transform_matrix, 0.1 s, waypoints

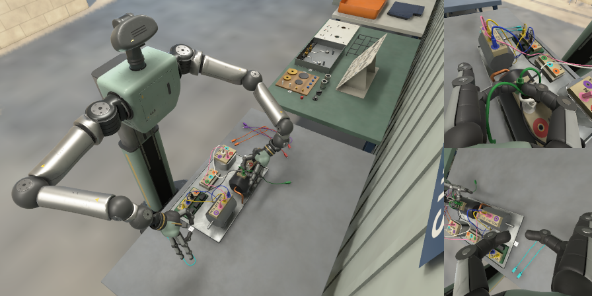R 520 -323 249, 41 49 -77, 42 -85 -32, 22, tips 0 -21 129, 23 101 131, 0 19 130, -23 103 129. L 515 77 139, -41 -74 -53, -86 50 -3, 6, tips 0 15 129, 23 -84 143, 0 -9 130, -23 -79 145. Base. Camera 905 -640 1247, -38 54 -75, 84 55 -4
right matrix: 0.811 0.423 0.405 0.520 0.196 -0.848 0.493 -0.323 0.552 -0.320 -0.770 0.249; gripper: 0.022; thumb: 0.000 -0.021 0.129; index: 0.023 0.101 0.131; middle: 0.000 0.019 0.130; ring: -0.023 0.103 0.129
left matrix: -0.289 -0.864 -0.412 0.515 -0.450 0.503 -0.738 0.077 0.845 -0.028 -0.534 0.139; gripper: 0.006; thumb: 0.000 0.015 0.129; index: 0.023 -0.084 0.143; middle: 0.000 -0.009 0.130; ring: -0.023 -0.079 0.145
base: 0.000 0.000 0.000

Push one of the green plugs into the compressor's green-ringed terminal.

right matrix: 0.811 0.423 0.405 0.521 0.196 -0.848 0.493 -0.322 0.551 -0.320 -0.770 0.249; gripper: 0.021; thumb: 0.000 -0.020 0.129; index: 0.023 0.103 0.129; ring: -0.023 0.103 0.128
left matrix: -0.289 -0.864 -0.412 0.514 -0.451 0.502 -0.738 0.077 0.844 -0.027 -0.535 0.136; gripper: 0.000; thumb: 0.000 -0.001 0.118; index: 0.023 -0.093 0.137; middle: 0.000 0.014 0.113; ring: -0.023 -0.086 0.141
base: 0.000 0.001 0.000
